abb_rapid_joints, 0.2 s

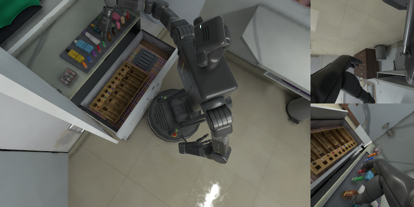R joints 6 68 15 80 97 -78 -69, 420 -551 826, 12 -7 -99, 64 77 2, 78, tips 15 0 124, 24 93 125, 6 93 125, -10 40 66, -22 39 59. L joints -10 35 -42 70 50 -110 48, -105 310 546, -92 -21 34, 40 -46 80, 96, tips 15 12 123, 21 -106 124, 4 -106 125, -13 -107 122, -28 -104 102. Torso joints 221. Base. Camera 409 278 1815, -15 -26 -95, -95 30 7
T_ROB_R: MoveAbsJ [6.2,67.8,15.3,79.7,97.0,-77.9,-69.4], vmax, fine, tool0;
T_ROB_R: g_MoveTo 77.7;
T_ROB_R: Set_thumb [14.9,0.5,124.5];
T_ROB_R: Set_index [23.9,93.3,125.3];
T_ROB_R: Set_middle [6.3,93.1,125.4];
T_ROB_R: Set_ring [-9.7,40.4,65.8];
T_ROB_R: Set_little [-21.6,39.1,59.2];
T_ROB_L: MoveAbsJ [-10.4,35.0,-41.9,70.4,50.3,-109.8,47.6], vmax, fine, tool0;
T_ROB_L: g_MoveTo 96.0;
T_ROB_L: Set_thumb [15.1,12.0,123.1];
T_ROB_L: Set_index [21.1,-105.7,124.2];
T_ROB_L: Set_middle [4.0,-106.2,125.3];
T_ROB_L: Set_ring [-12.5,-106.9,121.6];
T_ROB_L: Set_little [-28.1,-104.4,102.2];
Set_torso [220.8];
Set_base [0.0,0.0,0.0];

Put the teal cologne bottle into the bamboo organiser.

T_ROB_R: MoveAbsJ [12.7,68.7,11.4,69.5,95.4,-77.3,-74.4], vmax, fine, tool0;
T_ROB_R: Set_thumb [15.0,0.5,124.5];
T_ROB_R: Set_index [23.8,93.5,125.3];
T_ROB_R: Set_middle [6.2,92.6,125.3];
T_ROB_R: Set_ring [-9.7,40.5,66.0];
T_ROB_R: Set_little [-21.3,39.1,58.5];
Set_base [0.1,0.1,0.0];
